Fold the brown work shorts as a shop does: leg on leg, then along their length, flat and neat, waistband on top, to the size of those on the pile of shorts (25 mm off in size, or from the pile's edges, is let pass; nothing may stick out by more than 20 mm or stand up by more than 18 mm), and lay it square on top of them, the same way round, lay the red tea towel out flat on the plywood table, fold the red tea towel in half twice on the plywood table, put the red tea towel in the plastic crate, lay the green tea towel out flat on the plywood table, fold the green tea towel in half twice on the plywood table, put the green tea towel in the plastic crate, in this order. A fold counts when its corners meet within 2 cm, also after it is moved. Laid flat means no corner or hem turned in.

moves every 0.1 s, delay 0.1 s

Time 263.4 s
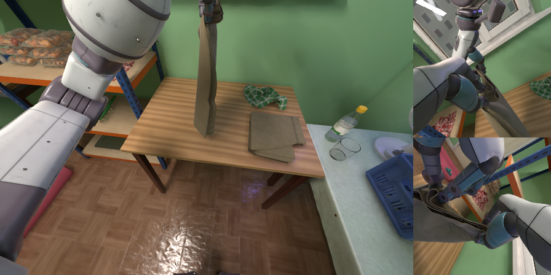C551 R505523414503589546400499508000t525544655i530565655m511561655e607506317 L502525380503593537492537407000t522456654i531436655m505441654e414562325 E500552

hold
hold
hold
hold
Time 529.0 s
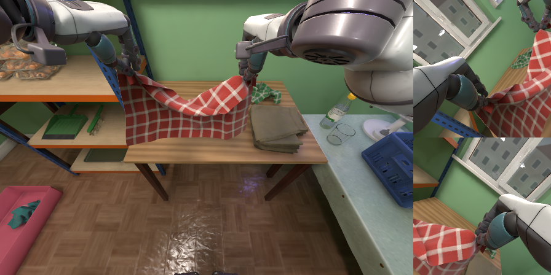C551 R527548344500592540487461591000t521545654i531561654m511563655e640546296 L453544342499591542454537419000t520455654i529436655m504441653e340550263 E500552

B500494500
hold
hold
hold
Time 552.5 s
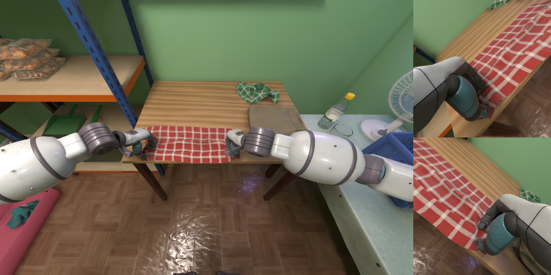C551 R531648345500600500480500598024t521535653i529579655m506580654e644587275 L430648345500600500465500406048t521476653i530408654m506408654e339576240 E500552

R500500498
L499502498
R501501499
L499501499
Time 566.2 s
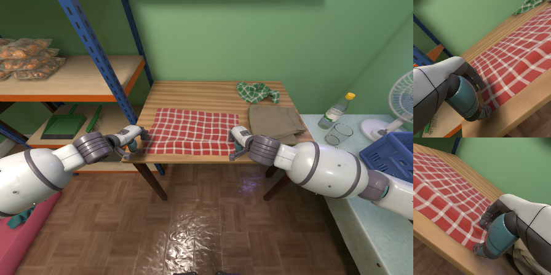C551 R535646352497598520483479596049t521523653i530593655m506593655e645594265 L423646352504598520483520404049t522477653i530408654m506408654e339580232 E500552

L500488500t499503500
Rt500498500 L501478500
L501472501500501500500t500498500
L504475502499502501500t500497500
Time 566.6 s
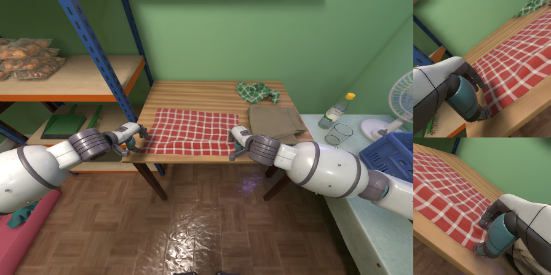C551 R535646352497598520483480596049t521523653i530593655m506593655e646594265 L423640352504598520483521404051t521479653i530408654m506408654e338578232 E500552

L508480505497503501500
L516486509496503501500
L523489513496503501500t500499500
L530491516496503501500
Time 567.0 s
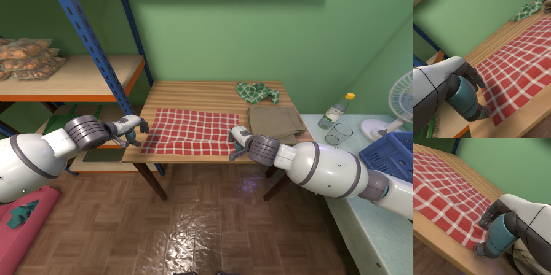C551 R535646352497598520483479596049t521523653i530593655m506593655e645594265 L427633355503599516479517404049t521477653i530408654m506408654e338577236 E500552

Rt501498500 L535491519496503501500e523525539
L540492521495504501500
L544492523496504501500
L546494524496503501500
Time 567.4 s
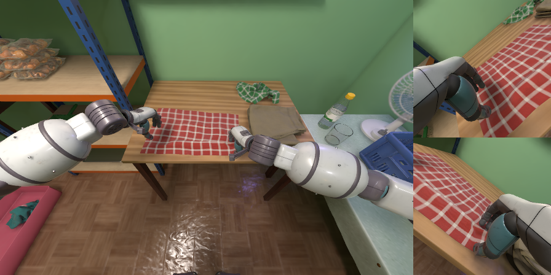C551 R535646352497598520483480596049t521523653i530593655m506593655e645594265 L442629362502599510474510404048t521477653i530408654m506408654e347587251 E500552

L547495524496503501500
L547496523496504501500
L546497523496504501500e538511544
Rt501499501 L544498521497503501500e538508540
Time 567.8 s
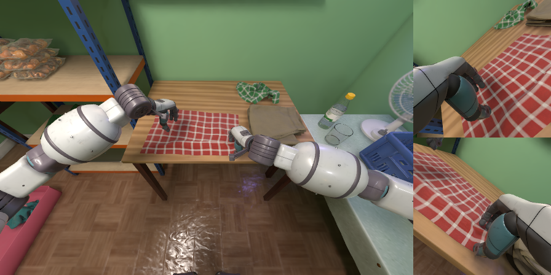C551 R535646352497598520483480596049t521523653i530593655m506593655e645594265 L461627371501600504469504405048t521477653i530408654m506408654e362597270 E500552

L542499519497503501500e536506536
L540500517497503501500
Rt501499500 L539501516497502501500
L539501516497501501500
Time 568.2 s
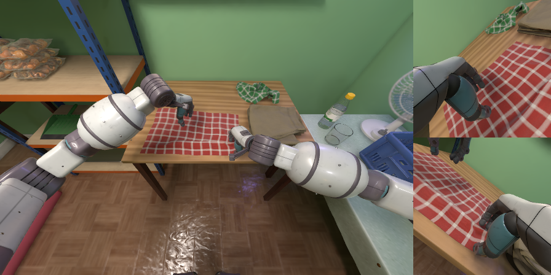C551 R535646352497598520483480596048t521524654i530593655m506593655e645594265 L478627379500600499465499406048t521477653i530408654m506408654e377600286 E500552

R500502501500500501500 L540502515497502501500
L541503514497502502500
L541503514498502502500
L541505514498502501500e537497523
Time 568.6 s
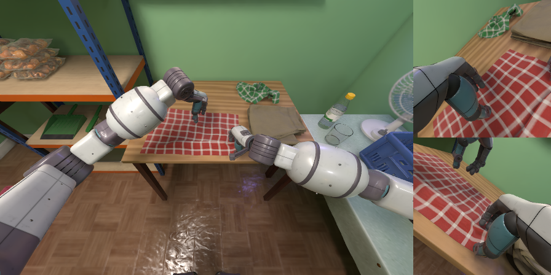C551 R535646352496598520483480596049t521523653i530593655m506593655e646594265 L494628385497600494463493407048t521477653i530408654m506408654e393601297 E500552

L540505515498501501500
L539506514497501501500
L539506513497502501500
Rt501500500 L538507513497502501500
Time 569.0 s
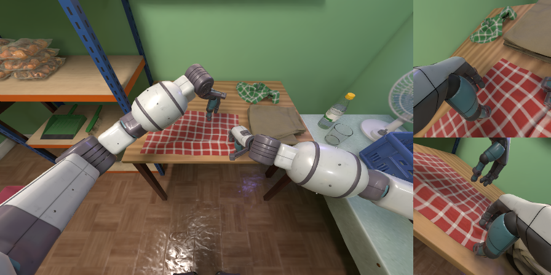C551 R535646352496598520483480596049t521523653i530593655m506593655e646594265 L510630390495599489461488409048t521476653i530408654m506408654e409600306 E500552

L536508514498502501500
L534509514498501501500
L532510514498501501500
R499501500 L529512514e531494510
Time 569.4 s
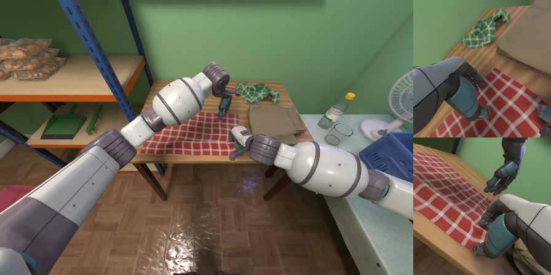C551 R535646352496598520483480596049t521523653i530593655m506593655e646594265 L524633396493599485459484410048t521476653i530408654m506408654e424598312 E500552

L524519512500501500500e525497506
L519521510
L514519508
L509514506
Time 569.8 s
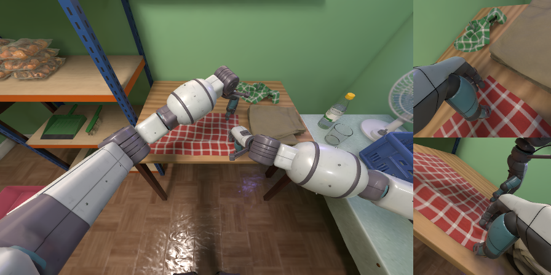C551 R535646352496598520483480596049t521524653i530593655m506593655e645594265 L534640400493598484458482411048t521476653i530408654m506408654e436597315 E500552

hold
hold
L499500500500500500500
hold
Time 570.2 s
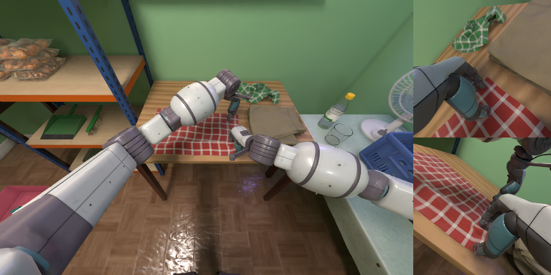C551 R535646352496598520483480596049t521524653i530593655m506593655e645594265 L536643401493599485458483411048t521476653i530408654m506408654e439598315 E500552

hold
L500502500
L500507500
L500511500
L500511500
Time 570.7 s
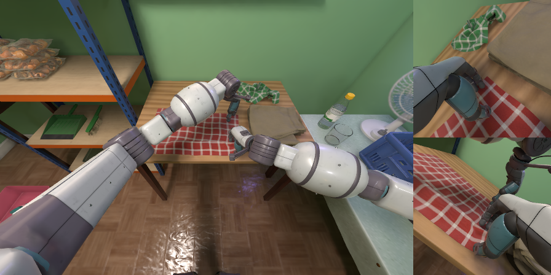C551 R535646352496598520483480596049t521524653i530593655m506593655e646594265 L536645401493599484458483411048t521476653i530408654m506408654e439598315 E500552

L500509500
L500506500
L499505501
L499504503
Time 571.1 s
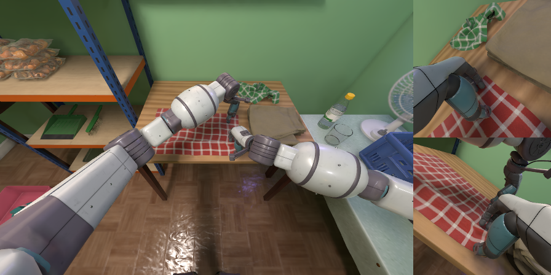C551 R535646352496598520483480596049t521524653i530593655m506593655e646594265 L536647402493599485458484411048t521476653i529408654m506408654e439600314 E500552

L498503506i501499501
L497502510
L496502513m500500501
L496502514i500496501
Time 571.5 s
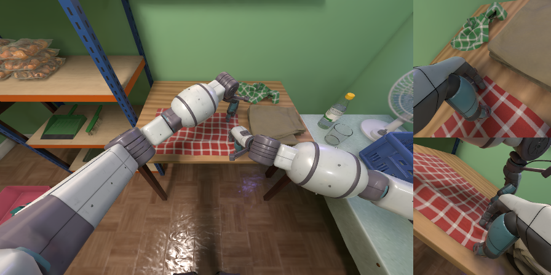C551 R534646352496598520483480596048t521524653i530593655m506593655e645595265 L535647404493599485458483411047t521476653i530411654m506408654e440599315 E500552

L496502514i499495501
L496502514i499495501m500499500
L496502514i499495501
L496502514
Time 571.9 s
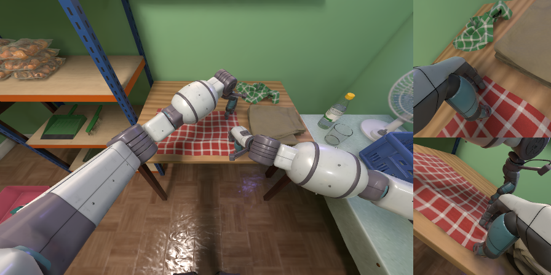C551 R534646352496598520483480596048t522524653i530593655m506593655e645595265 L534647410493599485458483411047t521476653i530409655m506408655e442597316 E500552

L496502513i500495500
L497502510
L498502507
hold
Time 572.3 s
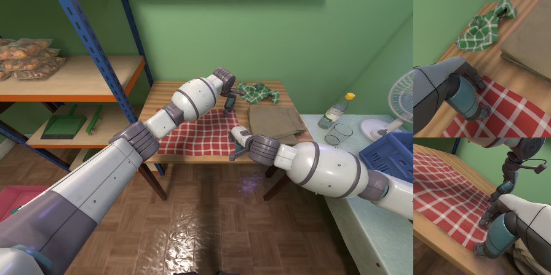C551 R534646352496598520483480596048t521524653i530593655m506593655e645595265 L533647414493599485458483411048t521476653i530408655m506408655e444595318 E500552

Rt500499500
hold
hold
R500491500 L500491501
R500480500 L500480501
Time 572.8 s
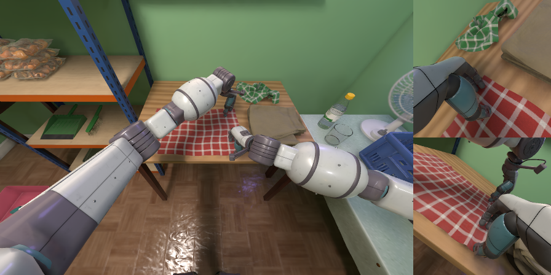C551 R535646352496598520483480596049t521524653i530593655m506593655e645594265 L532647414493599485458483411049t521476653i530407655m506408655e444594318 E500552

R500471501500499500500 L499471501500501500500i501500500
R500471500499497499500 L497471498501502500500i500503500
R500474501499495499500t500501500e506483508 L491476496502504499500
R500479502499494499500e507482507 L483481494502506498500
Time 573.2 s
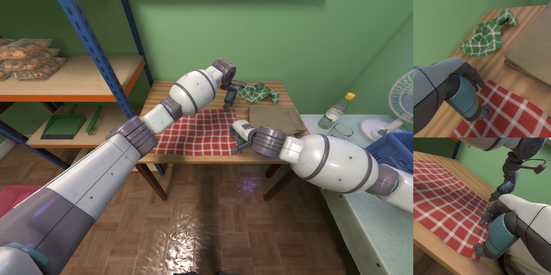C551 R534635352496598519480480596049t521523653i530593655m506593655e647591266 L532636414493599486456484411049t521476653i530406655m506408655e443591319 E500552

R500482504498494500500 L472485491502507498500
R499484505498493500500 L466485487502507498500
R500485506498493499500 L459488483502507498500e451505488
R500487506498493499500 L454489481502507498500
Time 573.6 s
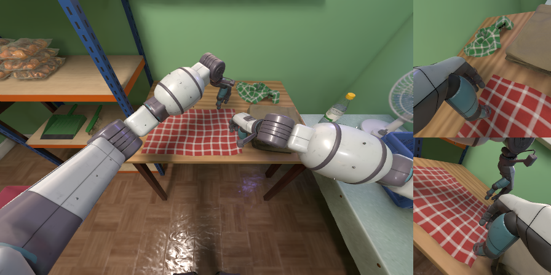C551 R534628353495598517471482594048t521524653i530593655m506593655e649584269 L520629410494599490448489416049t521476653i530407655m506408655e430593317 E500552

R500487508498493499500 L450489480502506498500
R499489508497493499500 L450491477502507498500
R499490509498493500500 L451492476502507498500
R499492510498494500500 L452494475501507498500
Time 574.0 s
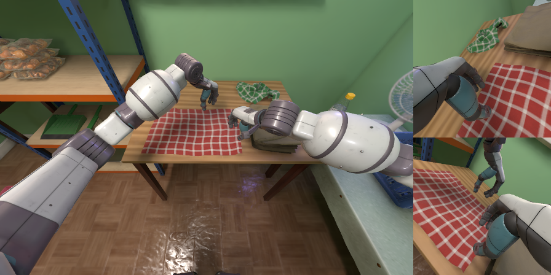C551 R534623356495599513462486591048t521524653i530593655m506593655e650580271 L501625401496600496439494421048t521476653i530407655m506408655e408595309 E500552

R499493510498493499500 L456494475501507498500
R499493511498493499500 L461495475501507498500e457498474
R498494512498492499500 L470496475502507498500
R498496514498491499500 L476497475501508499500
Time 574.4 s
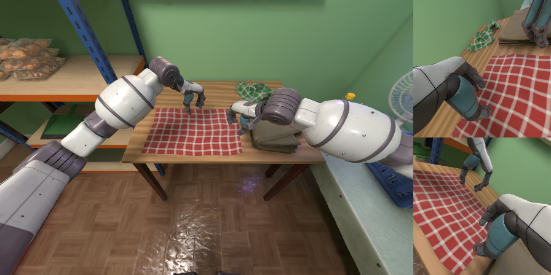C551 R534620361495599510453488588048t521524653i530593655m506593655e649577275 L484622391499600499432498427048t521476653i530407655m506408655e390596298 E500552

R496497518498488499500 L482498474500510499500
R494497523498486499500 L484498473499512500500
R490497529498484498500 L486497471499513500500
R487497533498484498500e481493529 L486497470499513500500
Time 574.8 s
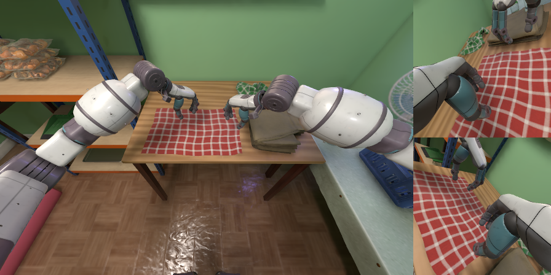C551 R532618368495600507438492578048t521524653i530593655m506593655e646574280 L477621381499600501422500438048t521476653i530407655m506408655e378595290 E500552

R484497538499484498500e476494533 L486498470499513500500
R482497541499484498500 L487499471499513500500
R480498541498484498500 L489499472499513500500
R479497541498484498500 L490499474499513500500
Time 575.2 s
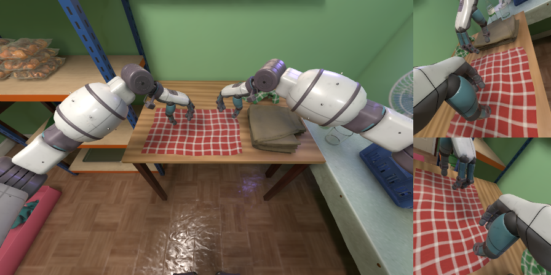C551 R525617384497600503422496562048t521524653i530593655m506593655e637572293 L472620368500600501412500453048t521476653i530407655m506408655e370594283 E500552

R478498540499484498500 L491499476499513500500
R476499537499484498500 L493499479498513500500
R475500533499484499500 L495500484498512500500
R475501530500485499500 L498501488499511500500
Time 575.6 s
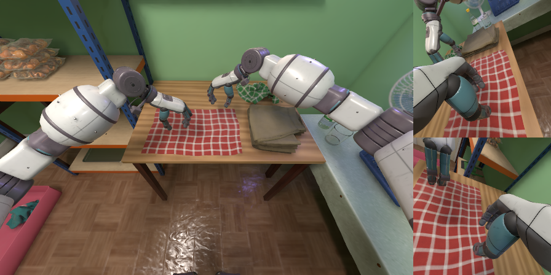C551 R516616399499600500410499543048t521524653i530593655m506593655e620572307 L468619359499600501405500469048t521476653i530407655m506408655e365592278 E500552

R474504527501485499500e456496526 L502503490499511500500
R471506525501485499500e454495525 L505504490499511500500
R468509524500486500500 L508506491499510500500
R467511524500486500500 L510508491500510500500
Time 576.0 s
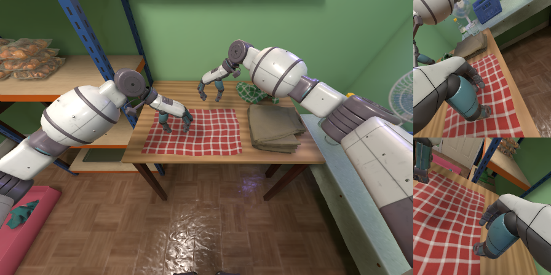C551 R505618410500600500402500522048t521524653i530593655m506593655e601570318 L469620355499600500401499484048t521476653i530407655m506408655e365592278 E500552

R467511521501487500500 L512507493500509500500
R470510518501488499500 L512507494500508500500
R476509513501491499500 L510506496499506500500
R482506509501494500500 L508505497500505500500
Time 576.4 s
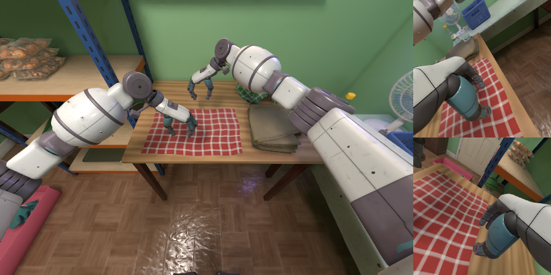C551 R492623418500600499400500504048t521524653i530593655m506593655e579570326 L474623352499600500400499497048t521476653i530407655m506408655e368594280 E500552

R491504504501497500500 L505502499
R497501502
hold
hold
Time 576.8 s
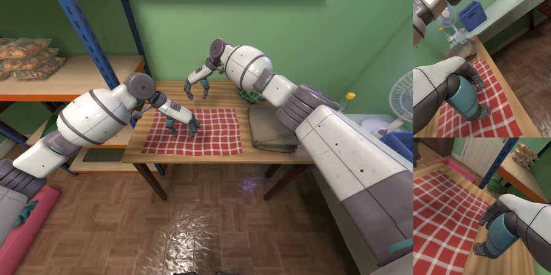C551 R488624420500600500400500500048t521524653i530593655m506593655e570569328 L476624351499600501400499500048t521476653i530407655m506408655e370595281 E500552

R498505499 L504505499
R494510498 L508510497
R491515497500499500500 L513516496e506506501
R489518498 L515519495499501500500e507507501
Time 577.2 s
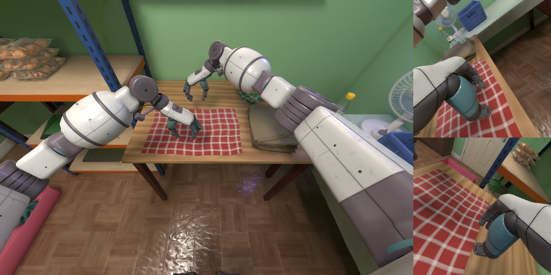C551 R487626419500600500400500500048t521524653i530593655m506593655e569570328 L478626351499600501400499500048t521476653i530407655m506408655e370596281 E500552

R490521498 L514521495
R491522497500499499500 L511522496
R495522498 L508523498
R496523499e491505499 L505523498500501500500
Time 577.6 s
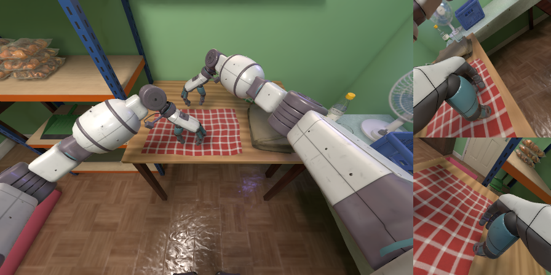C551 R483635418500600500400500499048t521524653i530593655m506593655e565573327 L483635349499600499400499501048t521476653i530407655m506408655e373599281 E500552

R498522500 L503522499
R499519500500500500500 L501519500
R500516500 L500516500
R500512500 L499512500
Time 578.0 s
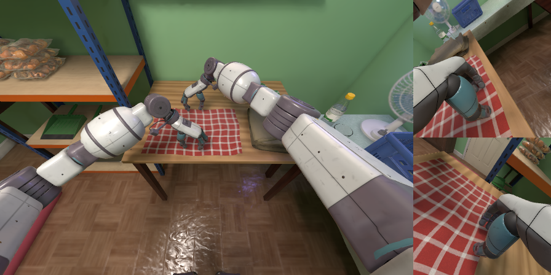C551 R482644418501600500400501498048t521524653i530593655m506593655e561576326 L484644349499600499400499501048t521476653i530407655m506408655e375603280 E500552

R500506500
L500502500
R500500500
hold
L500501500
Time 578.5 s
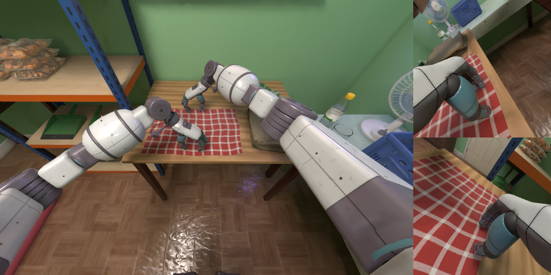C551 R482646418501600500400501498048t521524653i530593655m506593655e560577326 L484646349499600499400499501048t521476653i530407655m506408655e375604279 E500552

R500504500 L500504500
R500508500 L500507500
R500510500 L500509500
R500508500 L499509500
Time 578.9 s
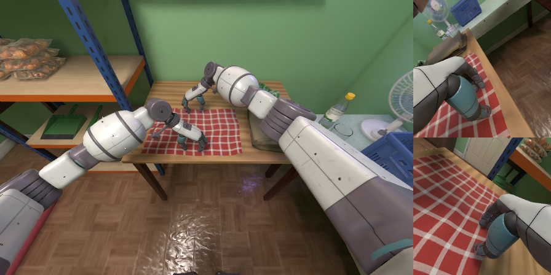C551 R482648418501600500400501498048t521524653i530593655m506593655e559578326 L484648349499600499400499501048t521476653i530408655m506408654e376605279 E500552

L499508500
L499506500
R501506501t500499500 L499505501
Lt501500500
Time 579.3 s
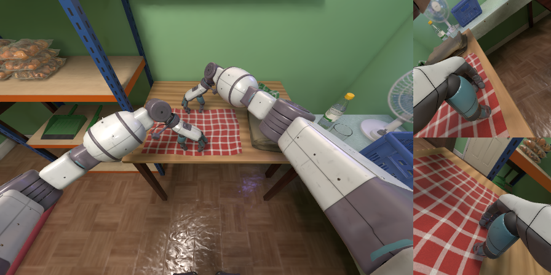C551 R482648419500600501400500498048t521524653i530592655m506592654e559578326 L484648349500600500400500501048t521476653i529408655m506408654e375605279 E500552

Li501499500
Ri499500500
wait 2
R501505501t500503500i500497500m500497500 Lt500496500i500503500m500503500
Rt500505500i500495500m500496500 Lt500495500i500504500m500504500
Rm500495500 Lm500504500
Rt500505500i500495500m500496500 Lt500495500i500505500m500504500
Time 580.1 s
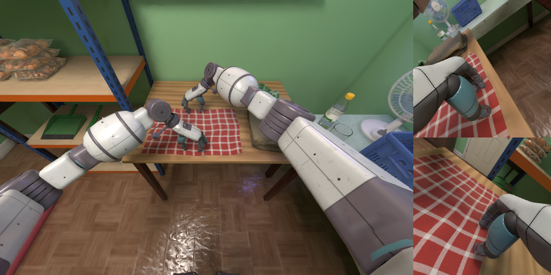C551 R482648419500600500400500498045t521525653i529591655m506590654e559578326 L484648349500600500400500501045t521475653i530408655m506410654e376605279 E500552

Rt500504500i501494500m500496500 L499504500t500495500m500504500
Rt500504500m500496500 Lt500495500i500505500m500504500
Rt500504500i500493499m500496500 Lt500495500i500506500m500504500
R502505500t500504500i500493499m500496500 L499505501t501495500i500506500m500504500
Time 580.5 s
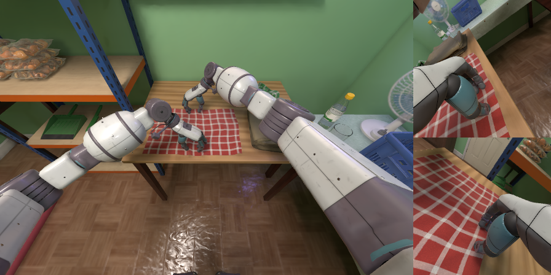C551 R482648419500600500400500498037t521529653i530588655m506585654e559578326 L484648349500600500400500501037t521470654i530411655m506415654e376605279 E500552

Rt500505500i500494500m500496500 Lt500495500i500507500m500504501
Rt501504500i500496500m500496500 Lt500495499i500507499m500504500
R500504501t501505500i500495500m500495500 Lt500495500i500508499m500505500
Rt501505500i500494500m500495500 Lt500496500i500508499m500506500
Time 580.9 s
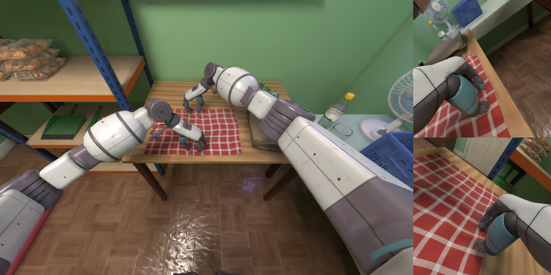C551 R482648419500600500400500498028t521533653i530581655m506580654e559578326 L485648349500600499400500501028t521465653i530414655m506420655e376605279 E500552

R500505501t501506500i500495500m500495500 Lt500496500m500505500
Rt500506500i500494500m500495500 L498504500t500496500i500505500m500505500
Rt500507500i500494500m500495500 Lt500495500i500505500m500505500
Rt500508499i500493499m500494499 L499505501500500500500t500495500i500506500m500505500
